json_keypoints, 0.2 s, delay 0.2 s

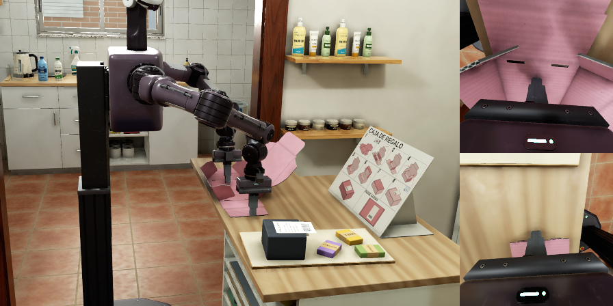R 409 -312 899, 0 -7 -100, -100 0 0, 0. L 405 35 892, 0 -27 -96, 100 0 0, 0. Base. Camera -73 -1846 1583, 24 93 -29, 97 -24 4
{"right": {"points": [409.3, -303.7, 1018.5, 418.9, -311.8, 898.7, 398.9, -311.8, 898.8]}, "left": {"points": [404.8, 67.7, 1007.3, 415.1, 34.9, 891.9, 395.1, 34.8, 891.8]}, "base": [0.0, 0.0, 0.000]}

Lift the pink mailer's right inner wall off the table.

{"right": {"points": [411.0, -293.3, 1005.7, 420.5, -301.3, 885.9, 400.1, -301.4, 886.1]}, "left": {"points": [405.6, 67.6, 996.6, 416.1, 34.5, 881.3, 396.1, 34.4, 881.2]}, "base": [-0.1, 0.1, 0.000]}
